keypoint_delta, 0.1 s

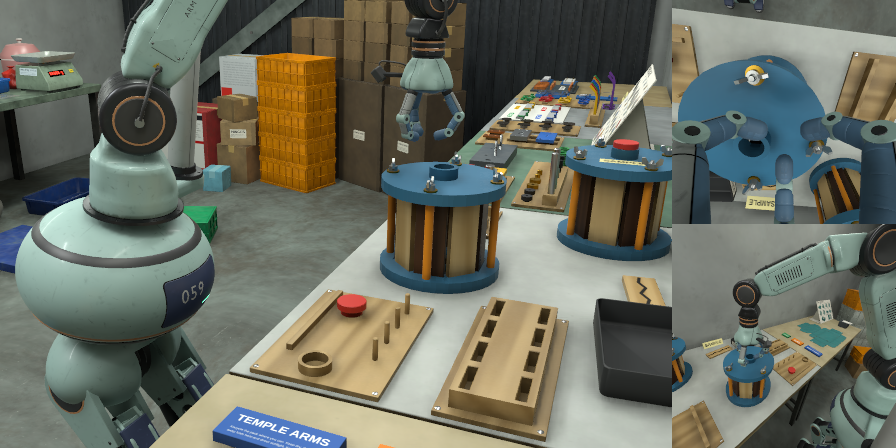R 164 277 1259, -1 100 -1, 72 1 69, 36, tips 0 -26 133, 22 13 132, -22 13 133. Base. Camera 516, 0 33 94, 100 0 0

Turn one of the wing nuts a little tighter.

R513499505522500493478500511t500499499i499499500m500500501 B500500500
